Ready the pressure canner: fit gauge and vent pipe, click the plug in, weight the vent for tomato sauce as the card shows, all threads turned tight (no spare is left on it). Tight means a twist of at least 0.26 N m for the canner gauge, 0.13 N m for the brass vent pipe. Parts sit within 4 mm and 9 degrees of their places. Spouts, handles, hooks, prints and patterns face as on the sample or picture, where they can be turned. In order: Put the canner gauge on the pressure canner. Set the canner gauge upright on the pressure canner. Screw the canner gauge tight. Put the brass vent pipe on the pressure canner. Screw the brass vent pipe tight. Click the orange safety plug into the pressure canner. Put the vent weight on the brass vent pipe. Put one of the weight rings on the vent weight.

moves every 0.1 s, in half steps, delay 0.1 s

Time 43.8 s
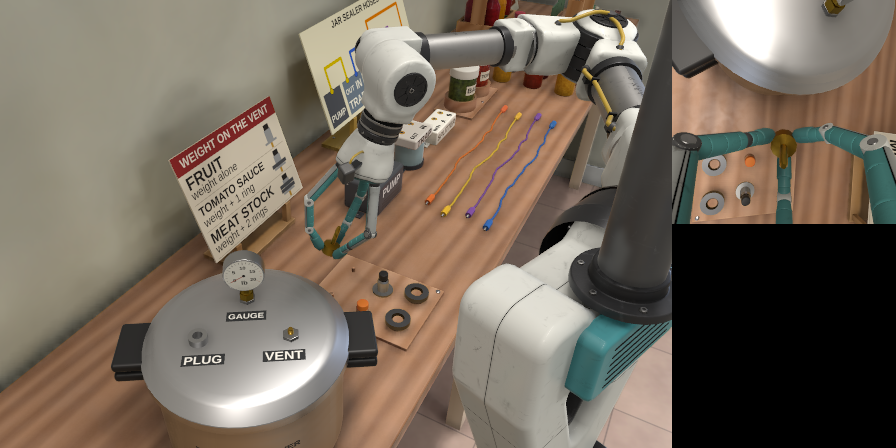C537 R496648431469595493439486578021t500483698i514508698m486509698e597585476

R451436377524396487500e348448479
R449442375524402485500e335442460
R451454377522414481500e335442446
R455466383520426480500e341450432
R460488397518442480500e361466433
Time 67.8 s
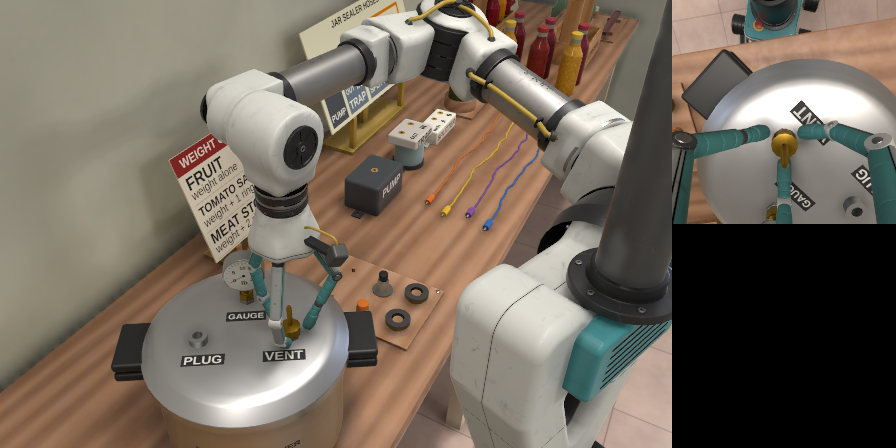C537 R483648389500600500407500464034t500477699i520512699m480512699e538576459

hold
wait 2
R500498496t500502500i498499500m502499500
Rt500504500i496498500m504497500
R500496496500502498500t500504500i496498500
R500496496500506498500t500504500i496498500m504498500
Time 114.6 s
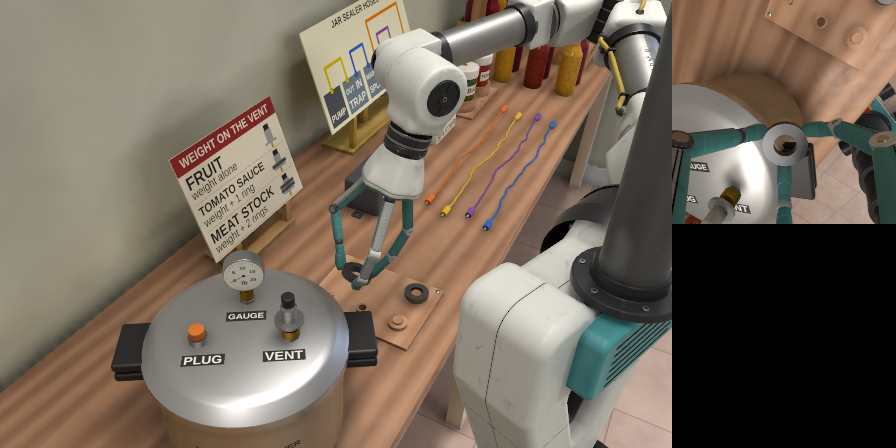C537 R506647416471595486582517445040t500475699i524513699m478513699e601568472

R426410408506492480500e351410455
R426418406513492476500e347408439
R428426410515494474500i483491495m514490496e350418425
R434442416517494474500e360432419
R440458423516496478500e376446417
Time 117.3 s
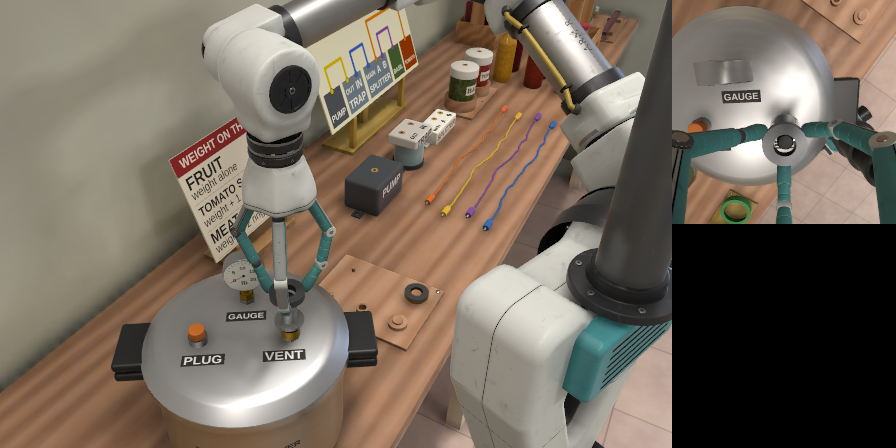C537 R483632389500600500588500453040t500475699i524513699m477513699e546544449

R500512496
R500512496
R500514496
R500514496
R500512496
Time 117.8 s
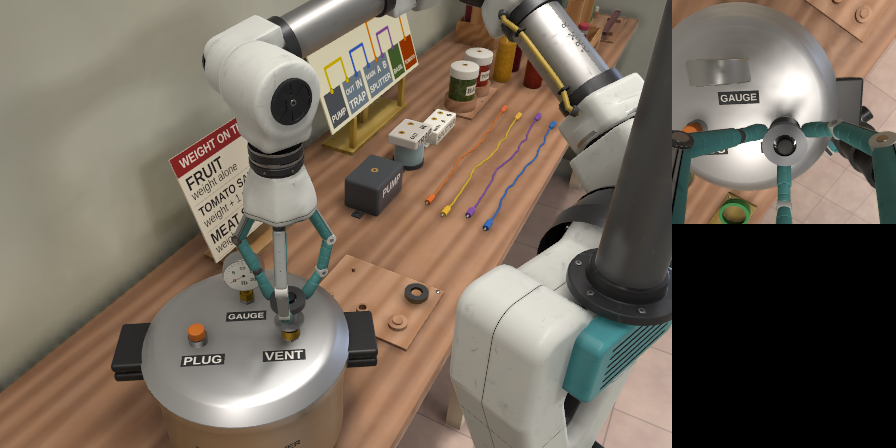C537 R483635389500600500588500453040t500475699i524513699m477513699e546545450

R500512498
R500512498
R500514498
R498514496
R498514496
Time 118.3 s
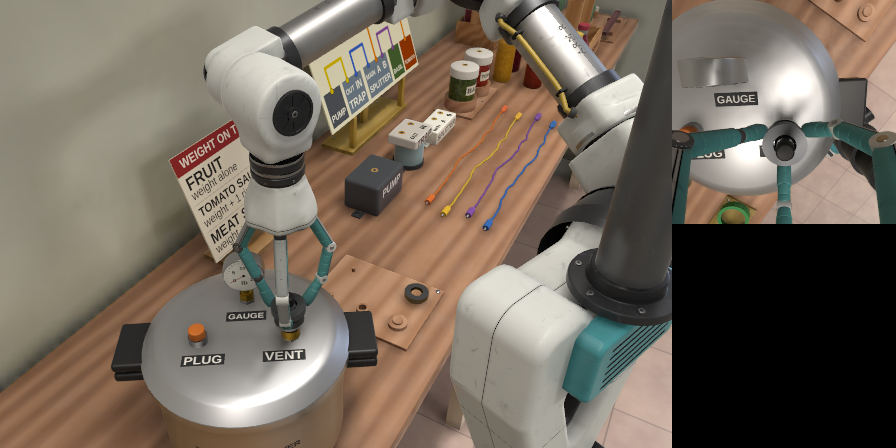C537 R483638389500600500588500453040t500475699i524513699m477513699e545547450

R498512496
R500512498
R500512498
R500514498
R500514496
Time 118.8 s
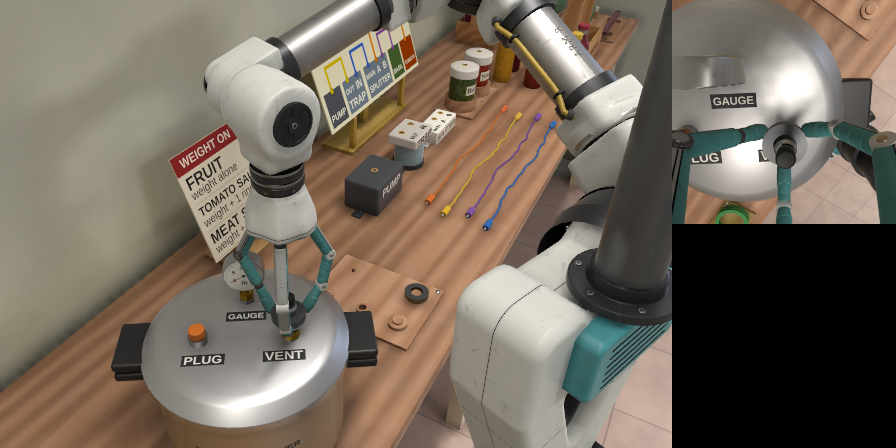C537 R483642389500600500588500453040t500475699i524513699m477513699e544548450

R500514496
R500516496
R500498498
R500496498i483492495m514491496
hold
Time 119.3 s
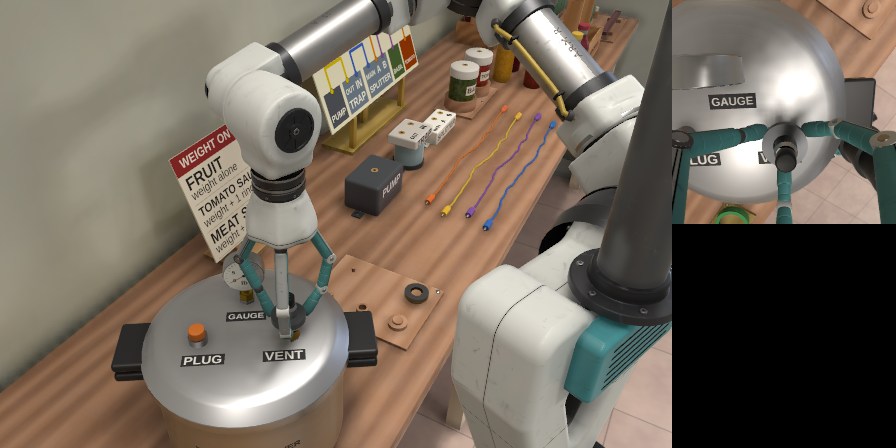C537 R483643389500600500588500453040t500474699i524513698m478513699e543549451

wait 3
Rt500507498i490494497m509494497
Rt500501500i498499500m502499500
Rt500499500i501500500m499500500
Rt500499500i501501500m499501500
Rt500498500i501501500m498501500
Rt500498500i502501500m498501500
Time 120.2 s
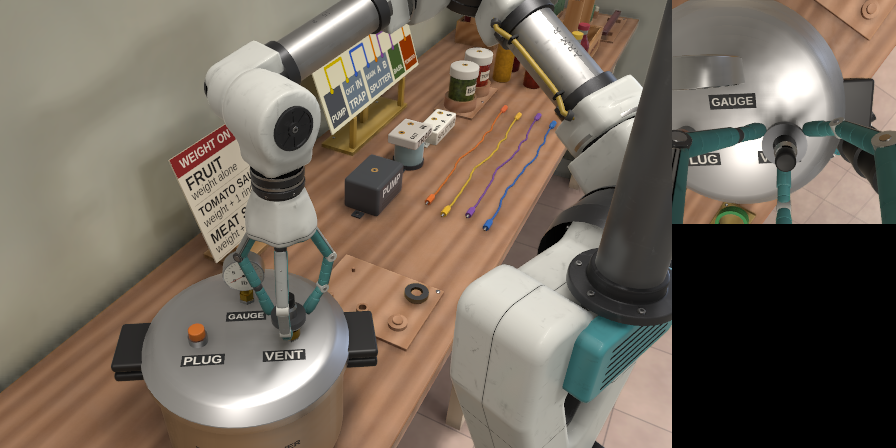C537 R483642389500600500588500453044t500472699i525514699m476514699e543548451

Rt500493500i506504500m493504500
Rt500491500i507505500m492505500
hold
Rt500496500
Ri501501501
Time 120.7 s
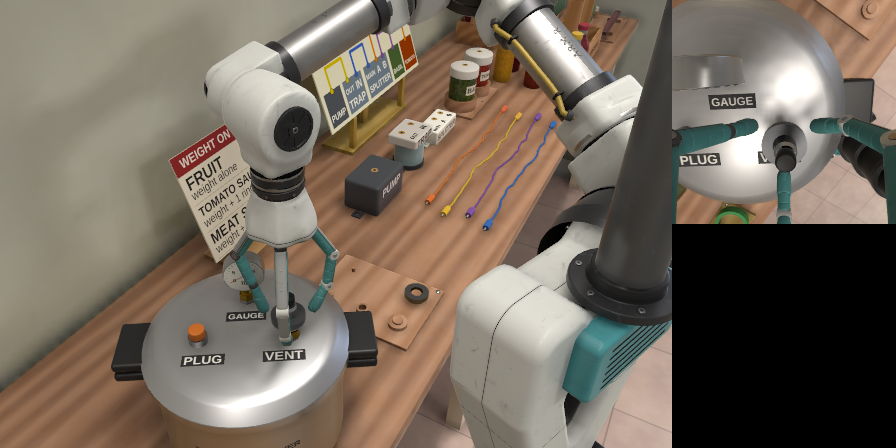C537 R483642389500600500588500453063t500462699i533519699m467519699e543549451

Rt500499501i501500501
R500488496
R500466496
R504438500500498502500
R514410508496498506500
R530396521490500514500
R547394537482500522500
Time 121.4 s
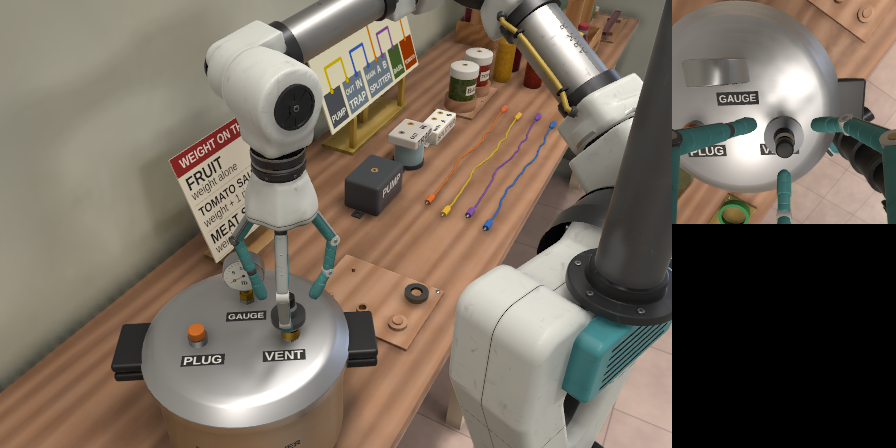C537 R483635390499600499589501454065t500461700i534519700m467519699e547546451

R561404547477500527500
R565418549475500529500
R561432545477500527500e655542557
R553444537479500524500e637544543
R543454531484500520500
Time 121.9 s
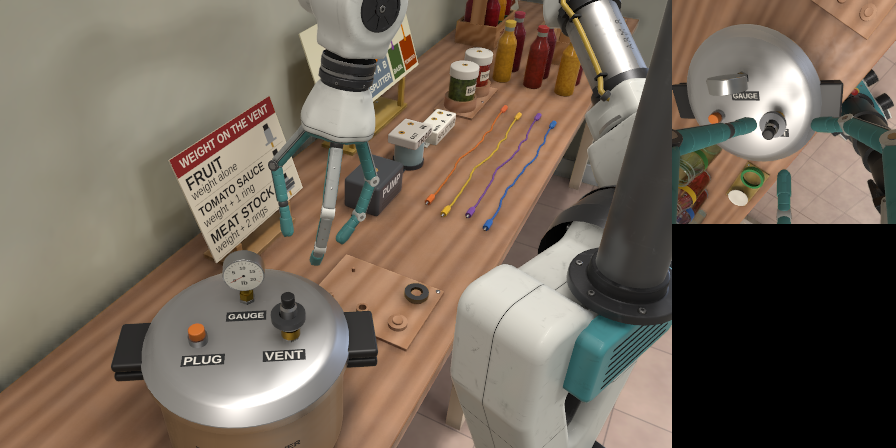C537 R493615398480597485587510453065t500461700i534519700m467519699e577549464

R533462525486500516500
R524472519490500512500
R514482510
R506492502
hold
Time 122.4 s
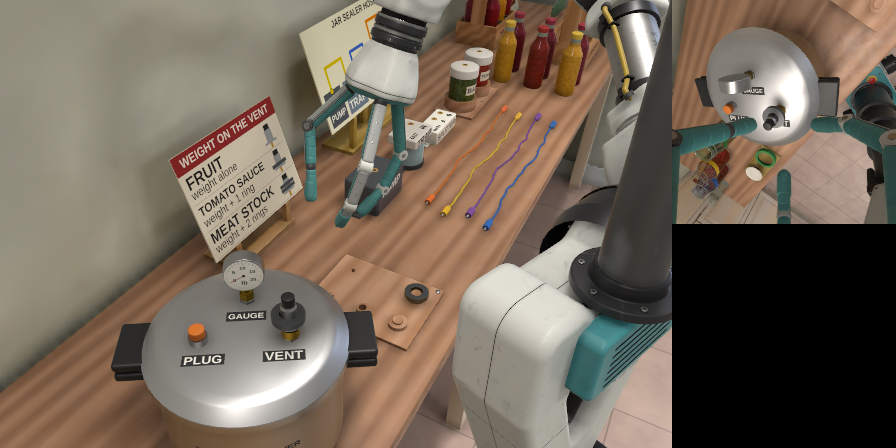C537 R500608403469592475586516451065t500461700i534519700m467519699e595556468

R498500496500500500500
hold
hold
hold
R500498496
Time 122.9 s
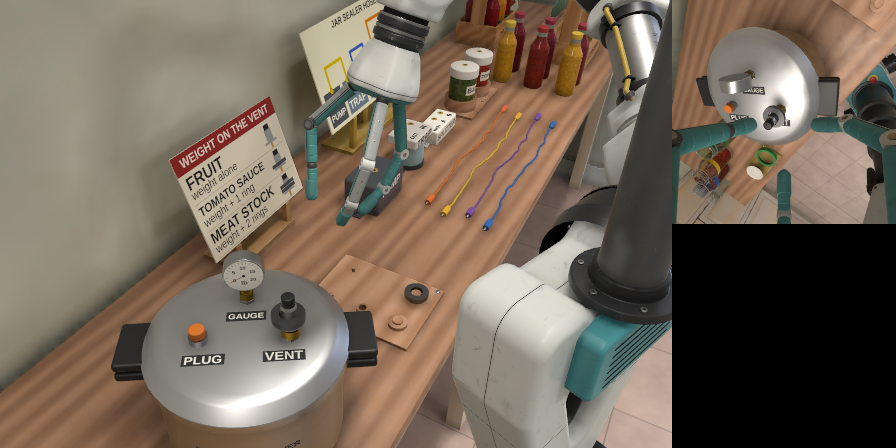C537 R500607403469592475586516451065t500461700i534519700m467519699e595556468

hold
hold
hold
hold
hold
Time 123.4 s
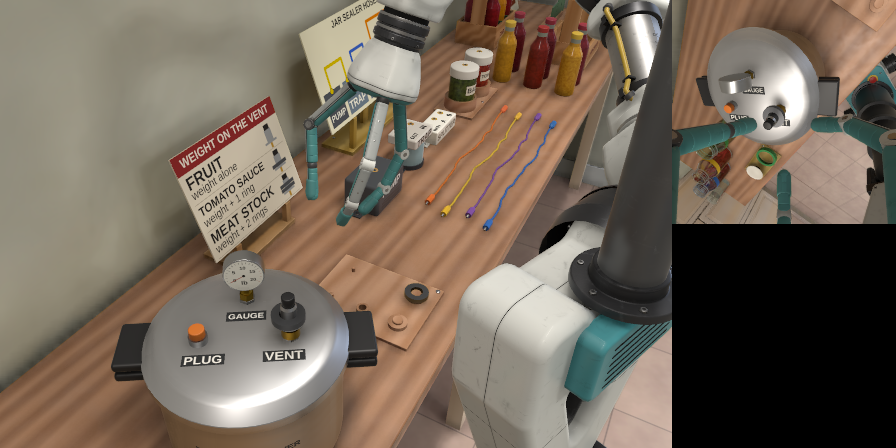C537 R500607403469592475586516451065t500461700i534519700m467519699e596556468

hold
hold
hold
hold
hold
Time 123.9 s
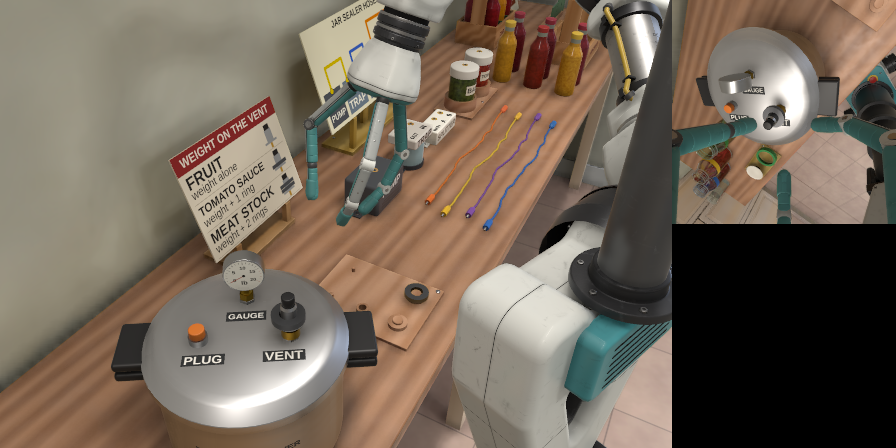C537 R500607403469592475586516451065t500461700i534519700m467519699e596556468

done
